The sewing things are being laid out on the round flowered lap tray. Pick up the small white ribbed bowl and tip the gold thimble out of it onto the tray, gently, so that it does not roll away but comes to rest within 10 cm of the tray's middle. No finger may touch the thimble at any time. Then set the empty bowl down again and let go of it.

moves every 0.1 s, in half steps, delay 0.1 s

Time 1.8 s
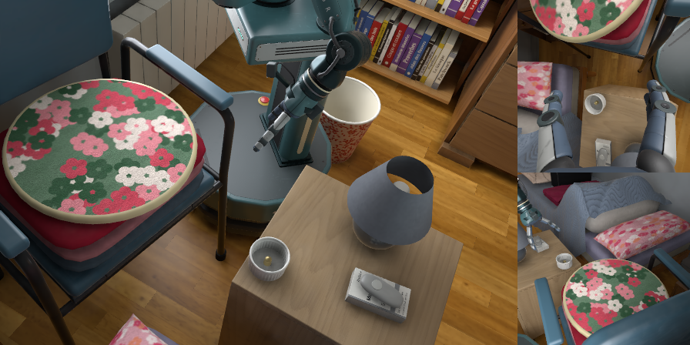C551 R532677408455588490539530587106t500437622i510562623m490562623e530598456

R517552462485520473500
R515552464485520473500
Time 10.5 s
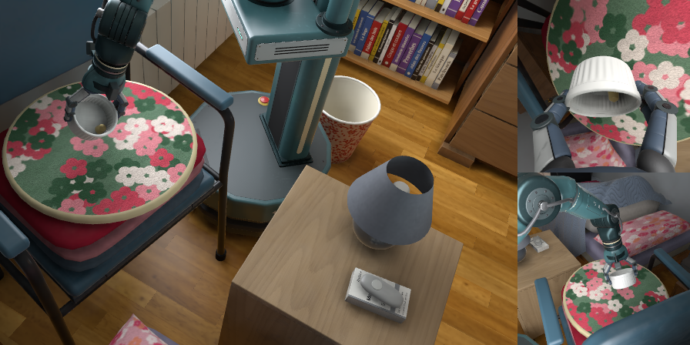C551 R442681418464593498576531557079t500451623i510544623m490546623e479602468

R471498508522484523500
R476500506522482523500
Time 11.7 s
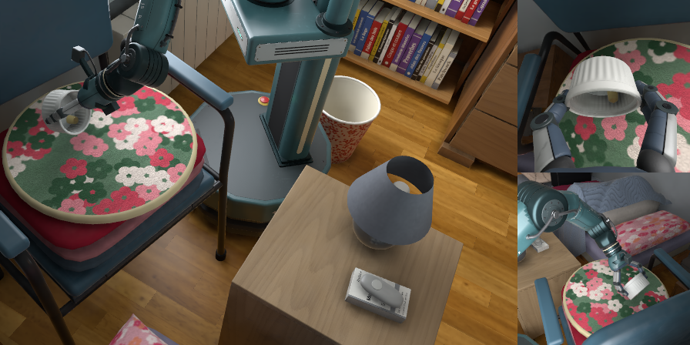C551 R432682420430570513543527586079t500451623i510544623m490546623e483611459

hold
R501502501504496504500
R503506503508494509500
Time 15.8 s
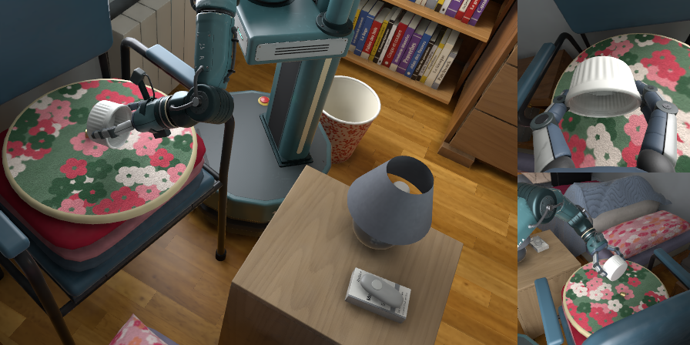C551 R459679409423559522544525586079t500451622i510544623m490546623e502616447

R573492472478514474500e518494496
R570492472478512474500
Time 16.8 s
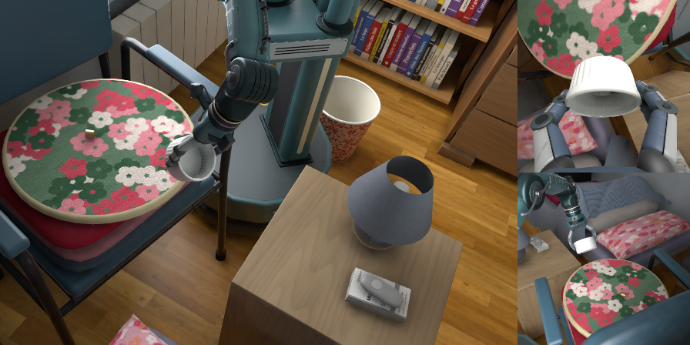C551 R497679393464593504575527560079t500451622i510544623m490546623e509611447

R567506475477512475500
R564514475477512475500
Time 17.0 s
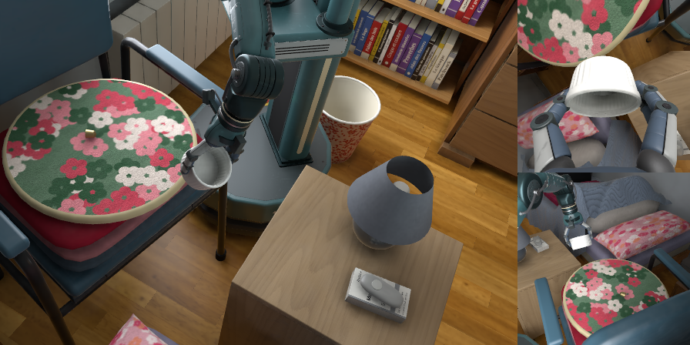C551 R506680389476597494582523553079t500451622i510544623m490546623e510610448

R560532479478512477500
R556552480479512478500e508532500
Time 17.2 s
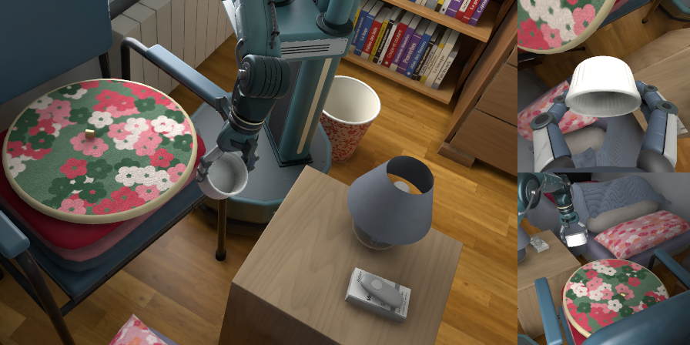C551 R513682386484598487586520547079t500451622i510544623m490546623e511612449

R552570479481510480500e510548490
R546584481484510483500e512552489
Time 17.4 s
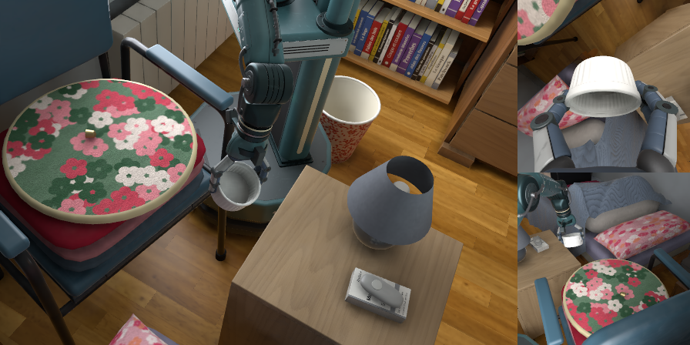C551 R520689383491598480590516541079t500451622i510544623m490546623e512616448

R546592484484508483500e513556488
R546596484484508483500e513566488
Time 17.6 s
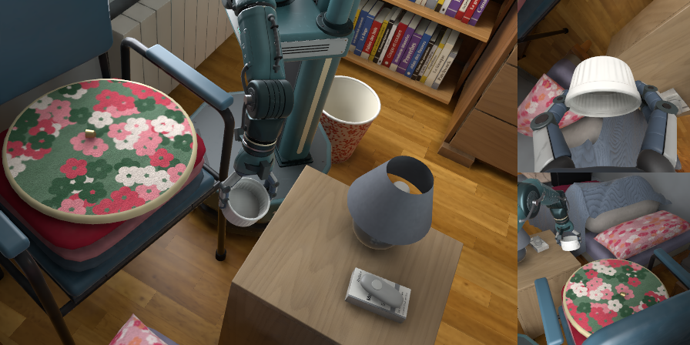C551 R525699381497597475592512537079t500451622i510544623m490546623e514622447

R546594484484508483500
R546592484485508484500
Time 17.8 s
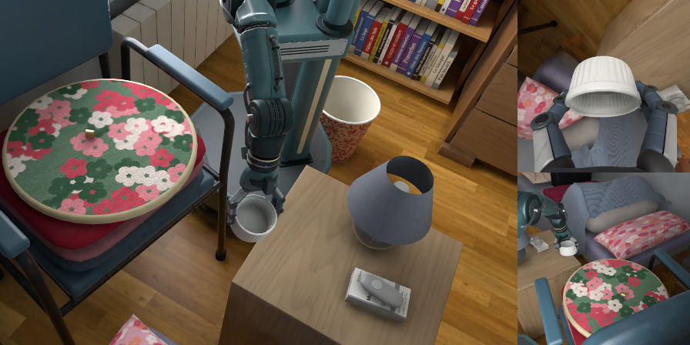C551 R530709379503595469594508533079t500451622i510544623m490546623e515630446

R541586486486508485500
R536578485488506487500
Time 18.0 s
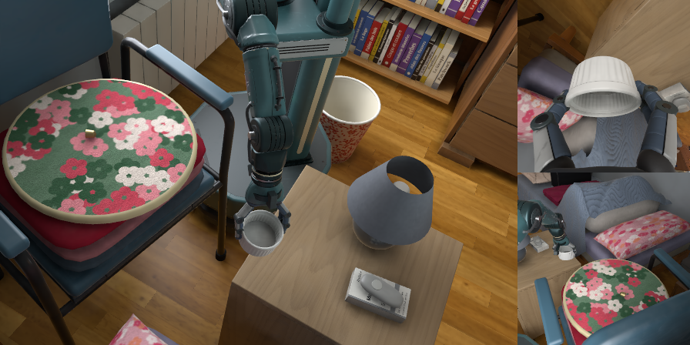C551 R535720377507593464595504530079t500451622i510544623m490546623e518637444

R526564492490504490500
R516548496495502494500
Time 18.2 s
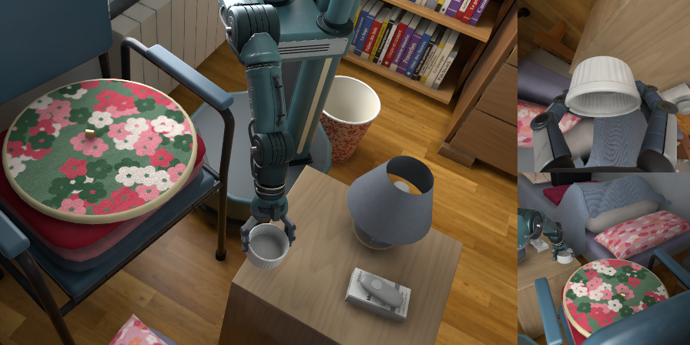C551 R539728375511591460596501528079t500451622i510544623m490546623e519643443

R506534500
R503524503497500500500
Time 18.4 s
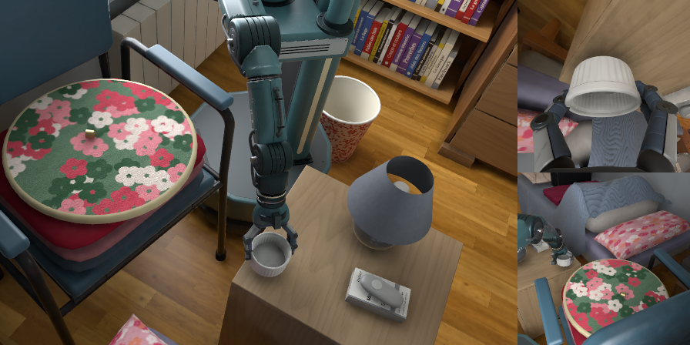C551 R540732375512590459596500527079t500451622i510544623m490546623e520645442

R501512501
R499504501500500500500
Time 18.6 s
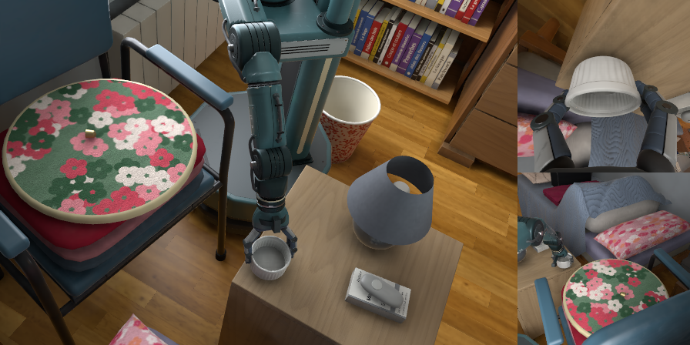C551 R541735375512590458596500527079t500451622i510544623m490546623e520648442

R499500501
hold
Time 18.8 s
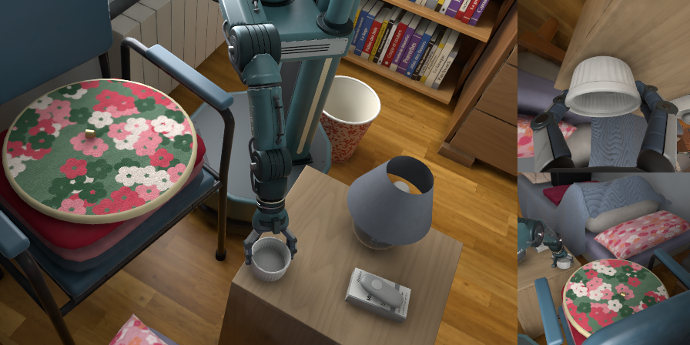C551 R541736374512590458596499527079t500451622i510544623m490546623e520648442

hold
R500498503t500528499i500476498m500475499
Rt500510501i500492500m500491500
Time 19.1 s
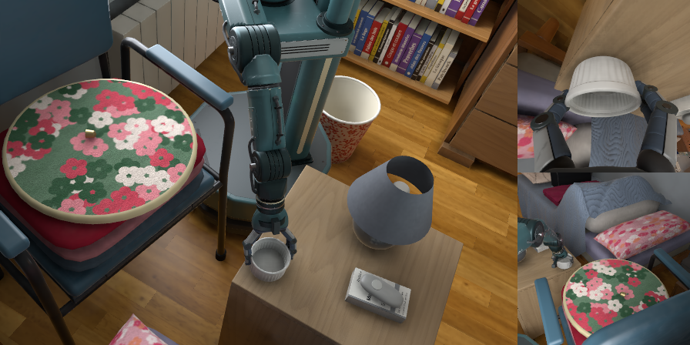C551 R541736374512590458596499527079t500451622i510544623m490546623e520648441

Rt500499500i500501500m500501500
Rt500498500i500502500m500502500
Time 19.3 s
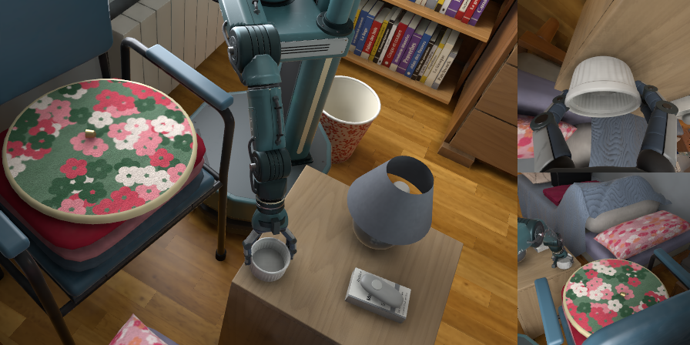C551 R541736374512590458596499527083t500449622i510546623m490547623e520648442

Rt500497500i500503500m500503500
Rt500497500i500504500m500504500
Rt500490499i500512500m500511500
Rt500489500i500514500m500511501
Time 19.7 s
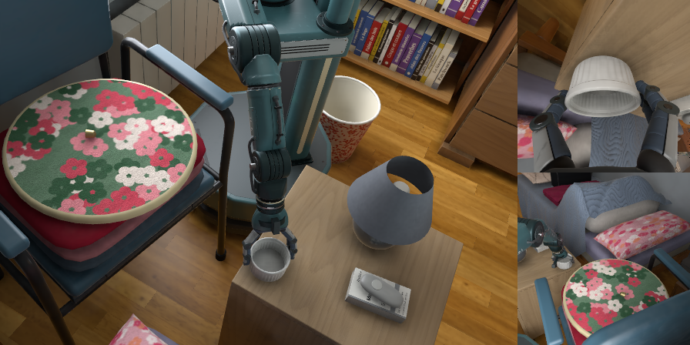C551 R541736374512590458596500527089t500446622i510549623m490551623e520648442

Rt500492500i500511500m500510500
hold
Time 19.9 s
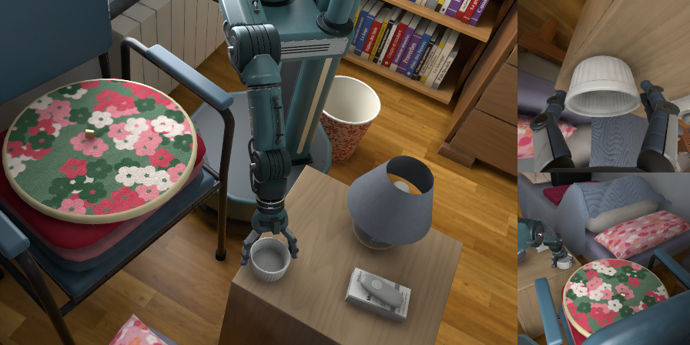C551 R541736374512590458596500527106t500438622i510560623m490560624e520648442

hold
hold
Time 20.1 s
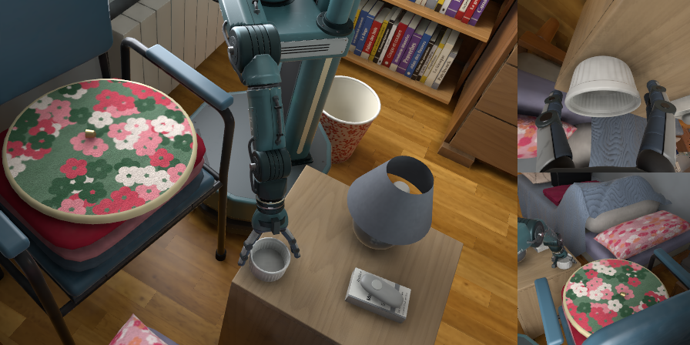C551 R541736374512590458596500527106t500436622i510562623m490563623e520648442

R500496503
R500490503
R500480506
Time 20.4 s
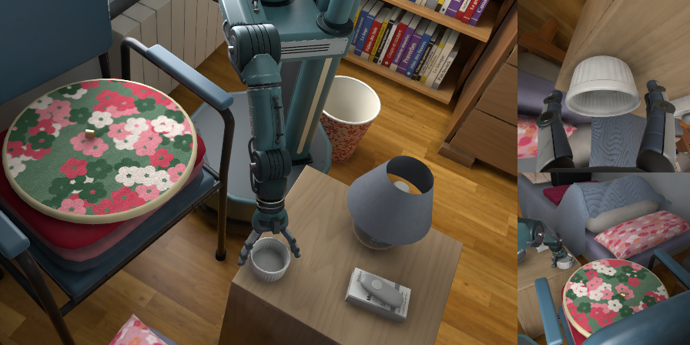C551 R541735375512590458596500527106t500436622i510562624m490563623e520648442

R498462510
R497444514
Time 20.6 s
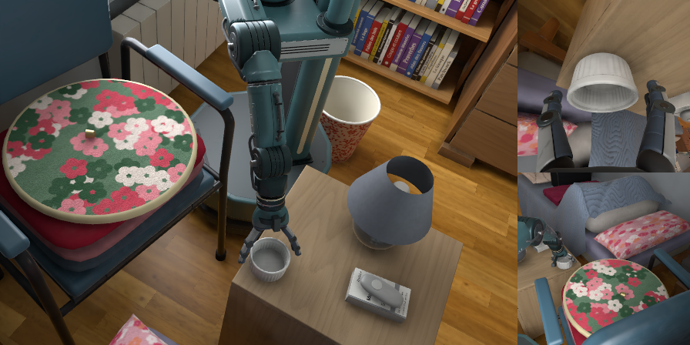C551 R540731375512590458596500527106t500436622i510562624m490563623e519644443

R495432518
R495424521
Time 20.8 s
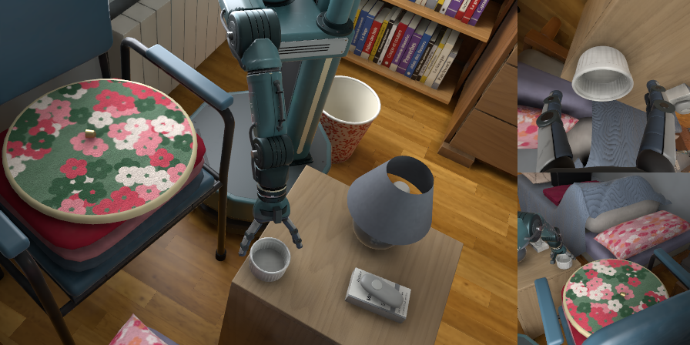C551 R540724377512590458596500527106t500436622i510562624m490563623e518638445

R495420521
R494422522e489450532
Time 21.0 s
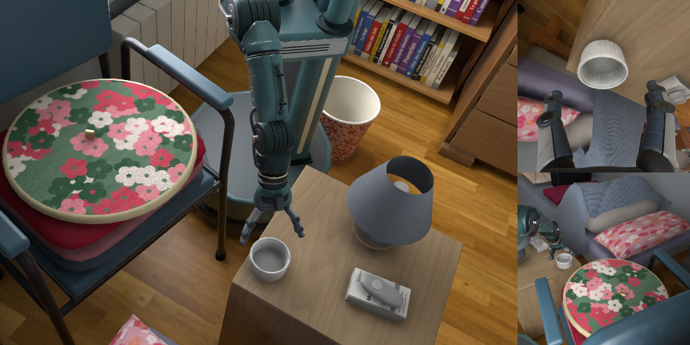C551 R539715379512590458596500527106t500436622i510562624m490563623e517631448

R495442518
R497462511
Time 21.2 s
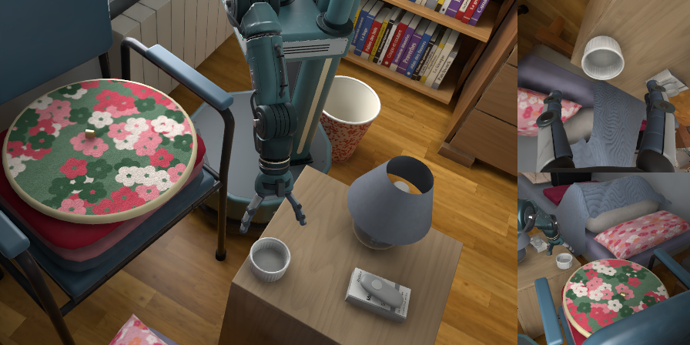C551 R538708381512590458596500527106t500436622i510562624m490563623e516627452

R500482506
hold
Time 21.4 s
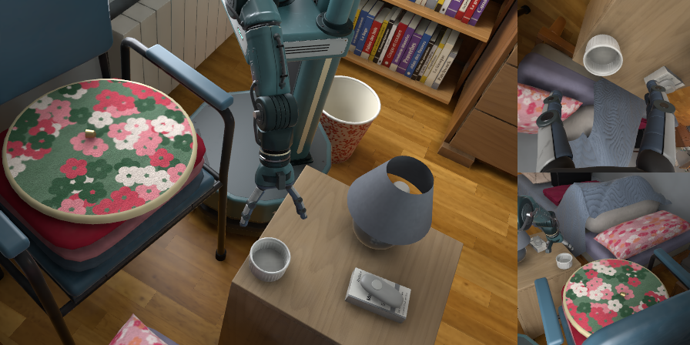C551 R538706382512590458596500527106t500436622i510562624m490563623e516625453

hold
hold
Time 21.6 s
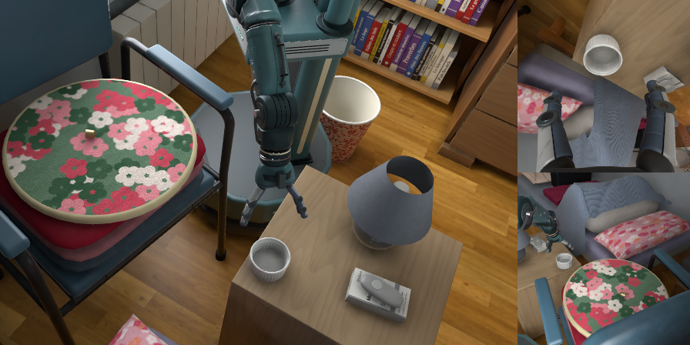C551 R538706382512590458596500527106t500436622i510562624m490563623e516625453

hold
hold
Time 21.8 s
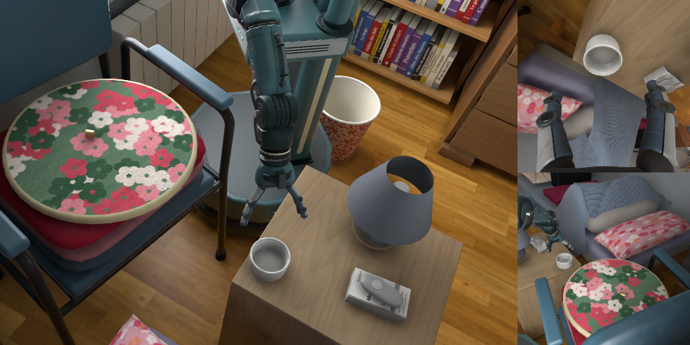C551 R538706382512590458596500527106t500436622i510562624m490563623e516625453

hold
hold
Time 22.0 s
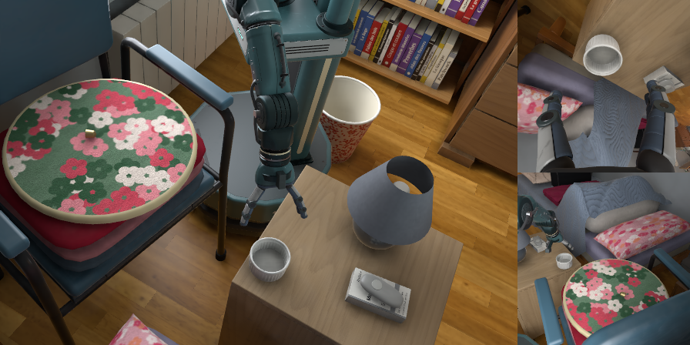C551 R538706382512590458596500527106t500436622i510562624m490563623e516625453

hold
hold
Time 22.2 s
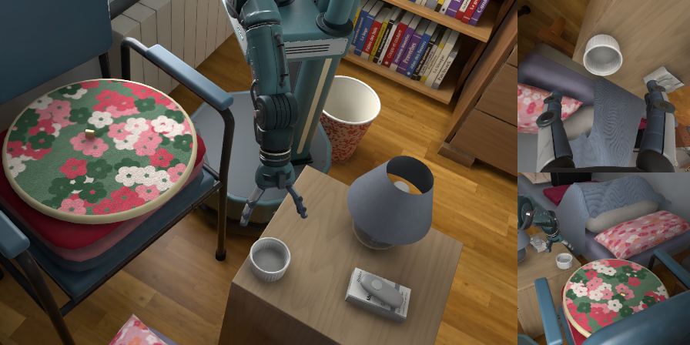C551 R538706382512590458596500527106t500436622i510562624m490563623e516625453

done
